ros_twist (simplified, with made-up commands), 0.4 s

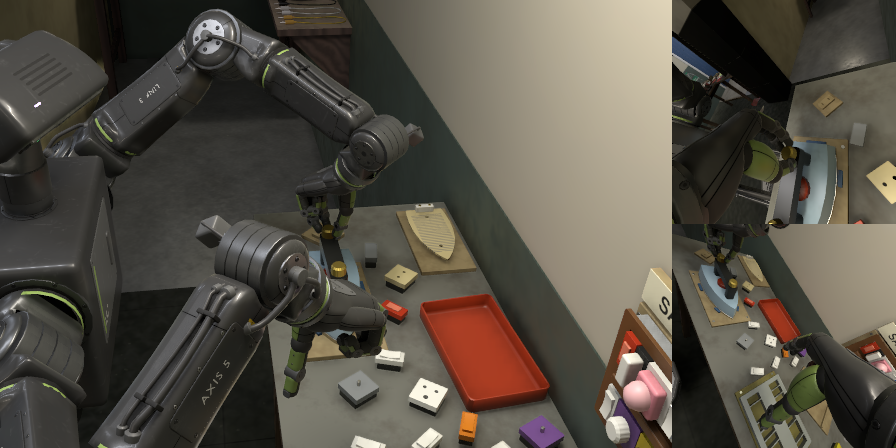R 377 -274 213, 0 1 -100, 82 57 0, 96, tips 15 -12 123, 23 106 124, 6 106 125, -10 40 66, -21 39 60. L 438 115 130, -1 -1 -100, 59 -81 0, 15, tips 15 -31 125, 24 -61 126, 6 -62 125, -10 -43 56, -22 -42 51. Base. Camera 271 -856 782, 15 82 -55, 99 -16 3

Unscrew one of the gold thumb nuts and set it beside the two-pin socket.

right_twist: {linear: {x: -0.001, y: 0.000, z: 0.000}, angular: {x: 0.00, y: 0.00, z: 0.00}}
right_gripper: {position: 0.096}
right_thumb: {thumb_x: 0.000, thumb_y: 0.000, thumb_z: 0.000}
right_index: {index_x: 0.000, index_y: 0.000, index_z: 0.000}
right_middle: {middle_x: 0.000, middle_y: 0.000, middle_z: 0.000}
right_ring: {ring_x: 0.000, ring_y: 0.000, ring_z: 0.000}
right_little: {little_x: 0.000, little_y: 0.000, little_z: 0.000}
left_twist: {linear: {x: -0.001, y: 0.000, z: 0.025}, angular: {x: 0.00, y: -0.02, z: -0.84}}
left_gripper: {position: 0.023}
left_thumb: {thumb_x: -0.005, thumb_y: 0.053, thumb_z: 0.013}
left_index: {index_x: 0.004, index_y: -0.036, index_z: 0.009}
left_middle: {middle_x: 0.001, middle_y: -0.027, middle_z: 0.008}
left_ring: {ring_x: 0.000, ring_y: 0.000, ring_z: 0.000}
left_little: {little_x: 0.000, little_y: 0.000, little_z: 0.000}
cmd_vel: {linear: {x: 0.000, y: 0.000}, angular: {z: 0.000}}
